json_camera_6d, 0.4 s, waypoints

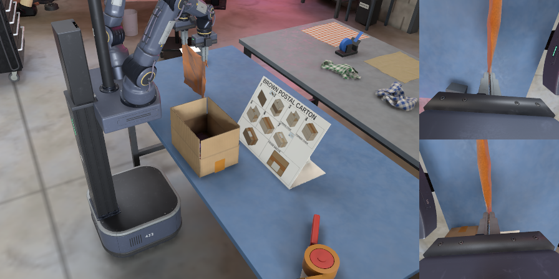R -25 -386 1836, -1 79 61, 88 -29 38, 2. L -128 -502 1985, -1 79 61, -88 29 -38, 2. Base. Camera 1083, 1 -79 -61
{"right": {"position": [-0.025, -0.386, 1.836], "rotation": [-0.481, -0.539, 0.691, 0.876, -0.291, 0.383], "gripper": 0.002}, "left": {"position": [-0.128, -0.502, 1.985], "rotation": [0.475, 0.543, -0.693, -0.880, 0.287, -0.378], "gripper": 0.002}, "base": [0.000, 0.000, 0.000]}

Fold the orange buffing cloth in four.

{"right": {"position": [-0.022, -0.365, 1.853], "rotation": [-0.481, -0.539, 0.692, 0.877, -0.290, 0.384], "gripper": 0.004}, "left": {"position": [-0.127, -0.482, 2.003], "rotation": [0.475, 0.543, -0.692, -0.880, 0.287, -0.379], "gripper": 0.004}, "base": [0.000, 0.000, 0.000]}
